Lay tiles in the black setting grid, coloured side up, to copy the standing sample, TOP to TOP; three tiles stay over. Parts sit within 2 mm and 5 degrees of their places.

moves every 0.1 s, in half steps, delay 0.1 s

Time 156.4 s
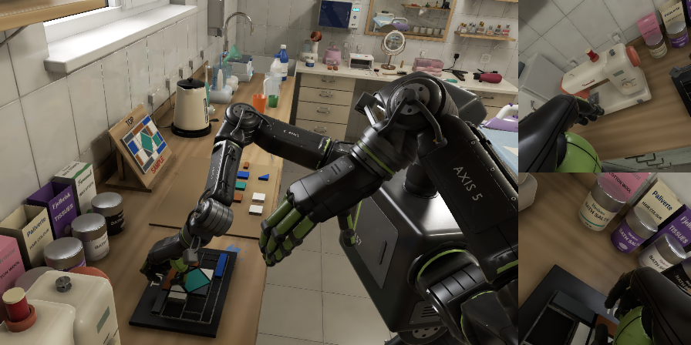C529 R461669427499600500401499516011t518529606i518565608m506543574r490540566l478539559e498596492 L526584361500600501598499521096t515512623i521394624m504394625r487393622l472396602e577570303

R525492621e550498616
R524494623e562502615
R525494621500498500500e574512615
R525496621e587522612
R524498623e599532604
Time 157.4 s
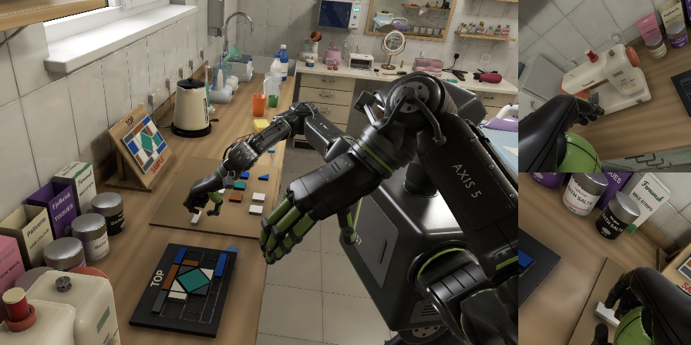C529 R475668495501600501401501514011t518529606i518565608m506543574r490540566l478539559e545610548 L526584362500600500598499521096t515512623i521394624m504394625r487393622l472396602e577570303

R522504621
R522506619502498501500
R520508614
R519512603
R516514585
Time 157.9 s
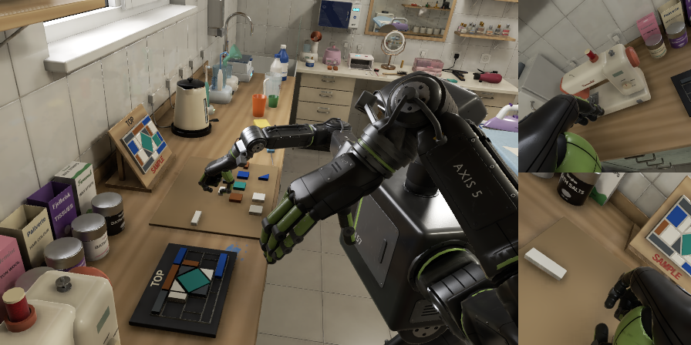C529 R482670527501600500401501513011t518529606i518565608m506543574r490540566l478539559e574624553 L527584362500600500598500521096t515512623i521394624m504394625r487393622l472396602e577570303

R511514563
R507516539e514512496
R504512521
hold
R501500498
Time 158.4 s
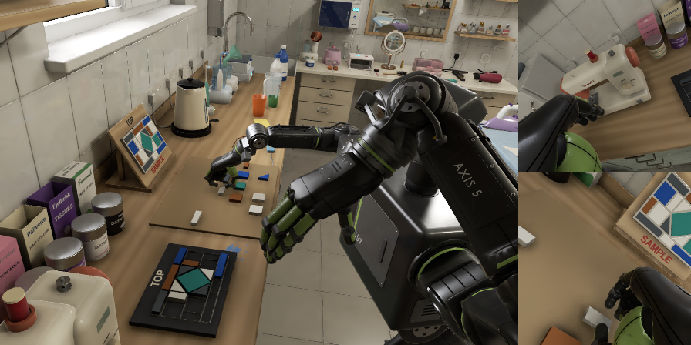C529 R484674541502600500401502513011t518529606i518565608m506543574r490540566l478539559e582628552 L527584362500600500598500521096t515512623i521394624m504394625r487393622l472396602e577570303

hold
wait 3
R499498494
hold
hold
R500498497
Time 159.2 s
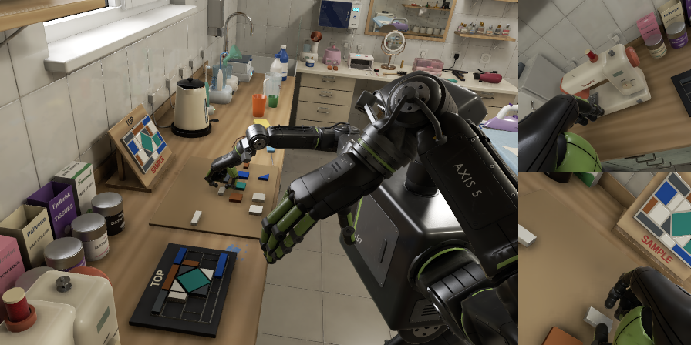C529 R484675540502600500401501513011t518529606i518565608m506543574r490540566l478539559e582627552 L527584362500600500598500521096t515512623i521394624m504394625r487393622l472396602e577570303

hold
hold
R500508497501500498500
R500518497
R501514498
R501504498
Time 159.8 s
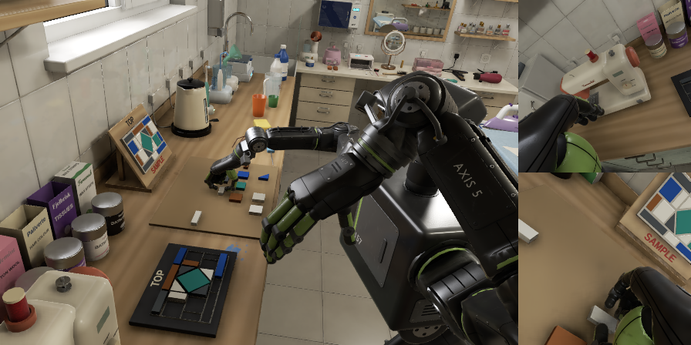C529 R484677540502600501401502513011t518529606i518565608m506543574r490540566l478539559e582627552 L527584362500600500598500521096t515512623i521394624m504394625r487393622l472396602e577570303

hold
hold
Rt500505500i500495500
hold
Ri501495500
Rt500501500
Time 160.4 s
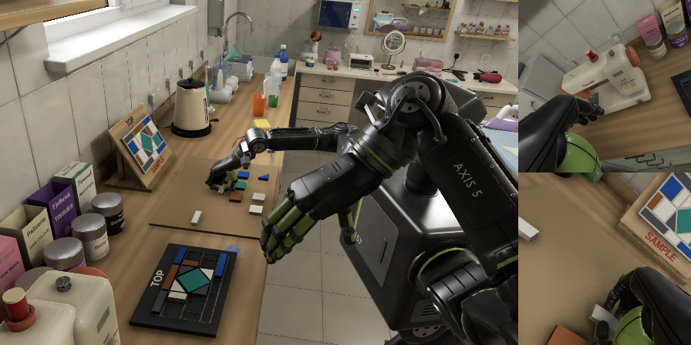C529 R484678540502600501401502513005t518532607i518561608m506543574r490540566l478539559e582627552 L527584362500600500598500521096t515512623i521394624m504394625r487393622l472396602e577570303

Rt500500499i500497499m500500499
Rt500501498i500497498m500500497r500500498l501501498
Rt501504498i501495498r500500497
Rm500500497l501500498
Ri501495498m500500497r500500497l500500498
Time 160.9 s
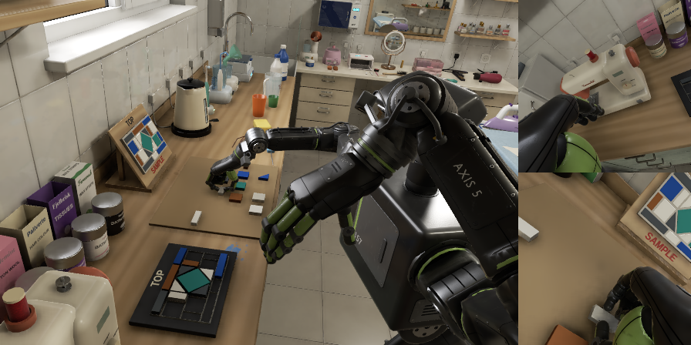C529 R484678540502600501401502513005t518532606i518560608m507543572r490540563l479540557e582627552 L527584362500600500598500521096t515512623i521394624m504394625r487393622l472396602e577570303

Rt500506498i501494497m500500497l500500498
Rt500506497i501493497m500500497r500501497l500500498
R499494494
R499484492t500508496i501492496m500500497r500501498l500501498
R499474479
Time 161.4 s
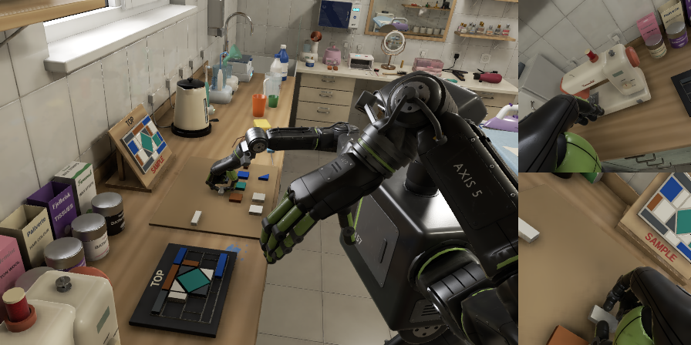C529 R484677539502600501401502513005t518532606i518560608m507543567r490541560l479540555e582627552 L527584362500600500598500521096t515512623i521394624m504394625r487393622l472396602e577570303

R497470459502500501500t501509496i502490495m500501498r500501498l500501498
R495470437
R496472417500500503500m500501498r500501498l500501498e467494502
R497474402e461490504
R498480395499500502500e448480504
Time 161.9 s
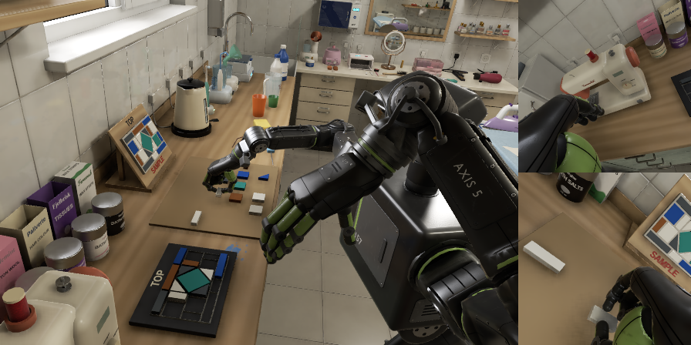C529 R483670524500600502401500513006t518532607i519560608m507545564r490542557l478541552e577625553 L527584362500600500598500521096t515512623i521394624m504394625r487393622l472396602e577570303

R500486392499500502500m500500499r499501499
R502488390
R503490392499498502500
R506492391
R507494393499500502500
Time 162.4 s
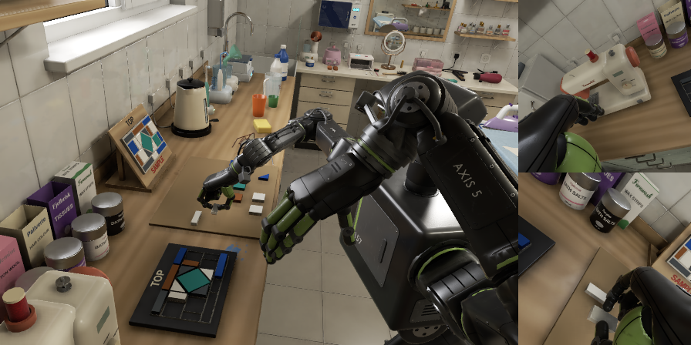C529 R482666494498600501401497512006t518532607i519560608m507545563r490543556l478542551e558616552 L526584362500600500598500521096t515512623i521394624m504394625r487393622l472396602e577570303

R507496393
R509498391499500502500e382444435
R510500392499500502500e385444419
R513500395500500503500
R516502395500500503500
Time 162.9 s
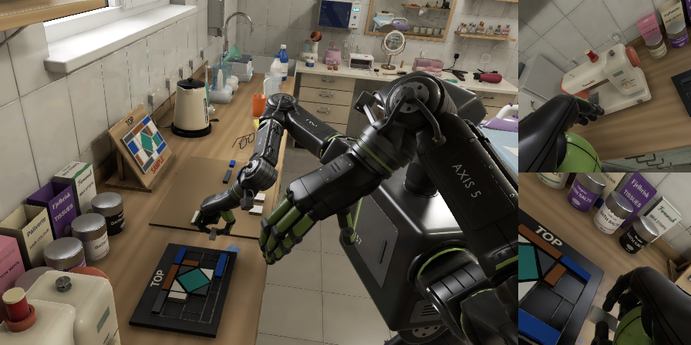C529 R483666464495600501401495512006t518532607i519560608m507545563r490543556l478542551e527601537 L526584361500600500598499521096t515512623i521394624m504394625r487393622l472396602e577570303

R515504396
R514508400499500502500
R515510412497500503500e442498391
R515512427e458498409
R513512446499500502500
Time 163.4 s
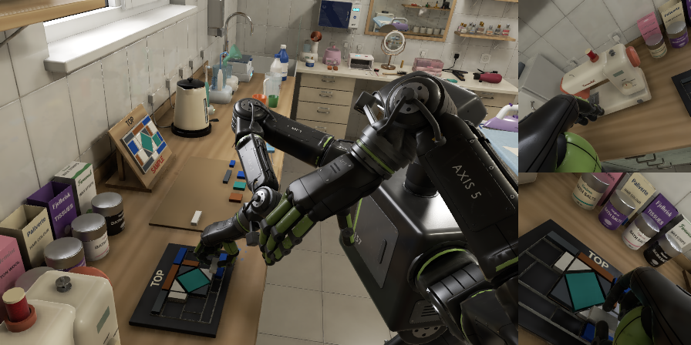C529 R487668437492600501401492512005t518532607i519560608m507545563r490543556l478542551e503597508 L526584361500600500598499521096t515512623i521394624m504394625r487393622l472396602e577570303

R509514466
R505514484
R502506494
hold
hold
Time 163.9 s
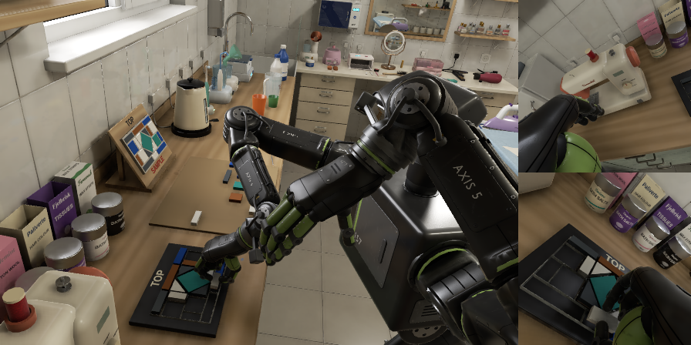C529 R488671430491600500401491513006t518532607i519560608m507545563r490543556l478542551e499599496 L526584361500600500598499521096t515512623i521394624m504394625r487393622l472396602e577570303

R502498501502500501500
hold
R502500501497500500500
R502506504488502498500
R503512505486502499500
R502512504
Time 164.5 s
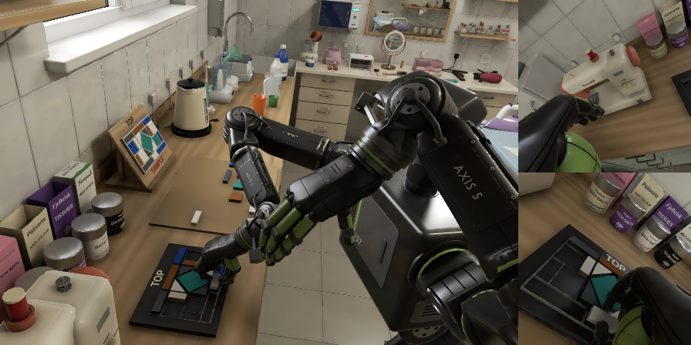C529 R488672430491600497401492513006t518532607i519560608m507545563r490543556l478542551e499601498 L526584361500600500598499521096t515512623i521394624m504394625r487393622l472396602e577570303

R502508501
R502504501
hold
hold
hold
